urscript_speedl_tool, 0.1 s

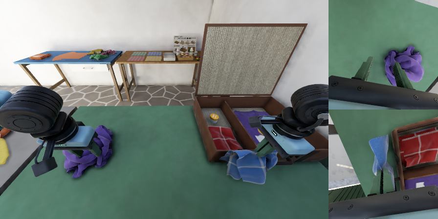R 328 356 185, -1 100 0, -1 0 100, 3. L -251 348 178, 0 100 9, -100 0 -1, 50. Base. Head 0 41. Camera 1378, 0 66 75, 100 0 0

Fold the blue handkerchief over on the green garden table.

speedl(in_tool([-0.041, 0.099, 0.046, 0.00, 0.00, 0.00]), a=5) # right
rq_move(253) # right
speedl(in_tool([0.000, 0.000, 0.000, 0.00, 0.00, 0.00]), a=5) # left
rq_move(138) # left
set_base([0.000, 0.000, 0.00])
set_head([0.00, 0.00])
